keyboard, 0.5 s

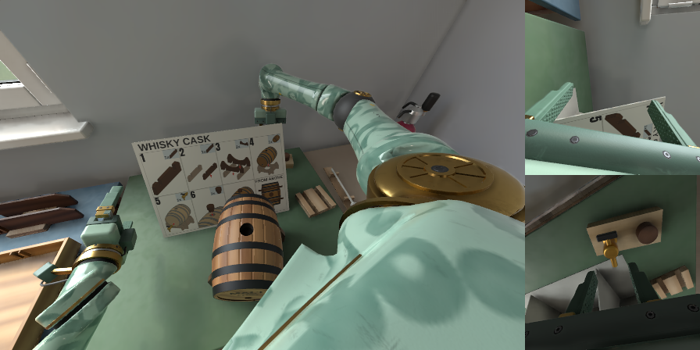R 28 405 562, 0 97 -26, 100 1 2, 46. L -351 378 238, -31 17 94, 20 -95 24, 110. Base. Head -48 47. Camera 1311, 0 73 69, 100 0 0

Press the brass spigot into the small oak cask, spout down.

R> d2 f56 l1
